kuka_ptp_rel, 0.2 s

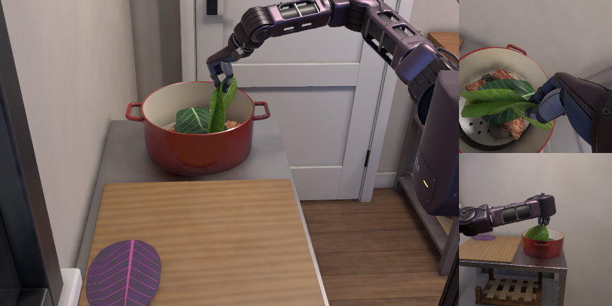R joints 126 69 -127 99 70 -66 62, 524 -391 182, -2 1 -100, 88 -48 -2, 2, tips 12 22 105, 19 37 104, 4 37 105, -8 36 47, -18 35 42. Torso joints 623. Base. Camera 449 800 763, 3 -84 -55, -100 -5 2

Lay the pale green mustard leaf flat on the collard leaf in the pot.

PTP_REL {A1 -7.61, A2 -2.36, A3 4.60, A4 -7.22, A5 1.44, A6 2.47, A7 -3.68}
GRIP(0.5)
SET_torso({t1 -1.0})
